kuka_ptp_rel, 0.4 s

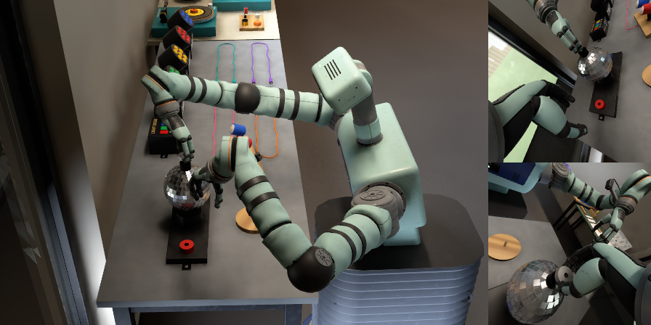R joints 112 27 -42 42 161 -138 -13, 579 -13 246, -2 -1 -100, -47 88 0, 23, tips 13 20 104, 20 56 105, 6 56 105. L joints 96 79 -41 111 127 -96 51, 511 187 253, 0 0 -100, -78 62 0, 44, tips 13 -11 104, 20 -67 106, 5 -68 105. Torso joints 140. Base. Camera 429 1316 1149, 0 -82 -57, -100 2 -1

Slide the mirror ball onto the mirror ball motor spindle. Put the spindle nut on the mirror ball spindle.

R: PTP_REL {A1 -0.86, A2 0.16, A3 0.21, A4 1.07, A5 -0.80, A6 0.73, A7 -0.29}
R: GRIP(8.0)
